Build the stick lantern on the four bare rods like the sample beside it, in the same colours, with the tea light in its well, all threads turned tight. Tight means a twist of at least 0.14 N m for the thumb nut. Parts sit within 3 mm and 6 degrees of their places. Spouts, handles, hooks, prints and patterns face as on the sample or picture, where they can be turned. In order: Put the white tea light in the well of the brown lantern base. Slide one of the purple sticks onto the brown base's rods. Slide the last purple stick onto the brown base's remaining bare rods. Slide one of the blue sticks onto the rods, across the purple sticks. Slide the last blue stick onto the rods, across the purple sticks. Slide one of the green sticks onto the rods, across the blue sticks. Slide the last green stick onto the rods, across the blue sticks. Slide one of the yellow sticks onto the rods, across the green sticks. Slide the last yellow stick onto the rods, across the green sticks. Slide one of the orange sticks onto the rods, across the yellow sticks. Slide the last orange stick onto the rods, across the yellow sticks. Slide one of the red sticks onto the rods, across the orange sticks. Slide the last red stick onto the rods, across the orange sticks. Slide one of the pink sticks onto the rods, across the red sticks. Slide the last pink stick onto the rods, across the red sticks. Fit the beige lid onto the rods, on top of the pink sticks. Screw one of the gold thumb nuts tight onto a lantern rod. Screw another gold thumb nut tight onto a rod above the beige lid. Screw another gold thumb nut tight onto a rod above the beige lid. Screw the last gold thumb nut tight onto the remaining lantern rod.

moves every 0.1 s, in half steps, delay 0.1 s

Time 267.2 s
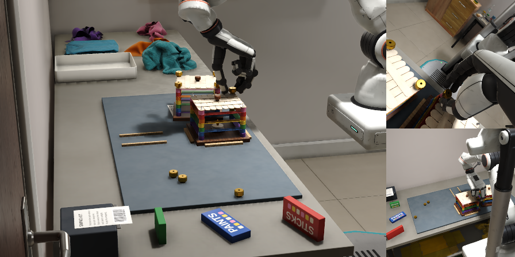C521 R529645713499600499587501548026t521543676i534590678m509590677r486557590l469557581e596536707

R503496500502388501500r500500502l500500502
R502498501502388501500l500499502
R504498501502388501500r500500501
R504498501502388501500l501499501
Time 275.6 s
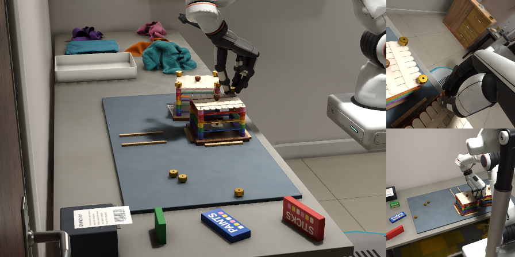C521 R529645712499600502588500548011t521549676i534583678m509579677r485561579l469559572e598535706

R499498504497612500500
R499498504497612500500
R500498503496610499500
R500498503494580501500
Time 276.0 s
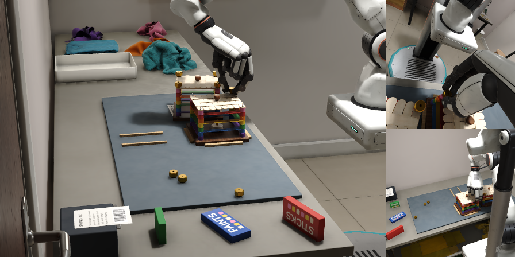C521 R529645713500600503594501467011t519549676i534582678m510581678r485561579l469559572e590540714

R500498503496538502500
hold
hold
hold
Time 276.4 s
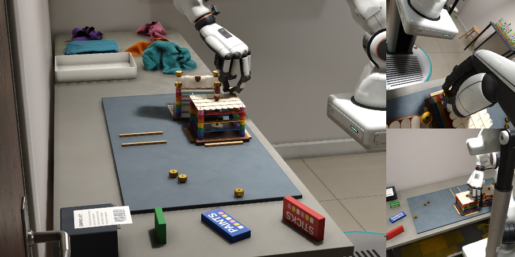C521 R529645713501600501582500443011t521549676i534583678m509579677r485561579l469559572e592539718

R503498502499496502500t504515496i498490497m499494498
R503498502500492500500t501505499i499496499m500498499
R503498500500490500500t500499500i500501500m500501500
R502498501500490500500t500499500i500501500m501502500
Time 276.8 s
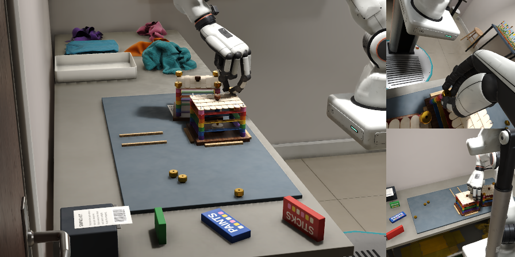C521 R529645713500600501584500446012t521548677i534584679m509579678r485561579l469559572e592538718

R502498501500486500500t500498500i500502500m500502500
R502500501500476500500t500498500i500502500m500502500
R503500500502444501500t500495499i500505499m500507499r500499502l500499502
R503498500502408501500t500496500i499505499m500510500r500500505l500500504
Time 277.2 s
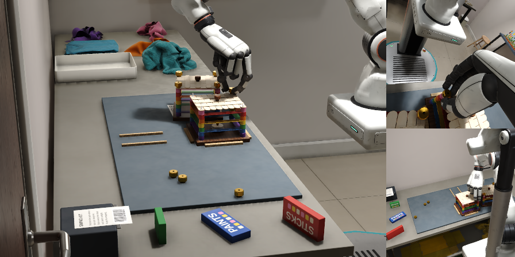C521 R529645713500600500592500461017t521546677i534587679m509582678r485561579l469559572e591539717

R503498500500392500500t500498500m500510500r500498505l501497507
R503498500501388498500i500501500m500503500r500497509l501499504
R504498498503388500500m500499500l501498507
R502498497503386500500r500501505l501499505
